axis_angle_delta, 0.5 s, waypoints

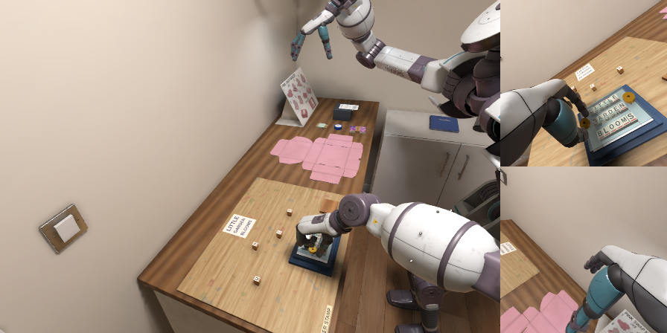R 620 -311 1375, 0 0 -100, 100 0 0, 119, tips 21 -14 152, 30 130 154, 6 130 155. L 602 336 938, 0 0 -100, -97 26 0, 10, tips 13 -37 153, 32 -80 154, 9 -55 88. Base. Camera 642 915 1644, 19 -81 -56, -98 -18 -8

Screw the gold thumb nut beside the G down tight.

right position: 0.0 0.0 0.0
left position: 0.0 0.0 0.0; gripper: 0.0; thumb: 1.0 -1.0 -0.2; index: -0.8 1.1 -0.2; middle: 0.0 0.0 0.0
base: 0.0 0.0 0.0
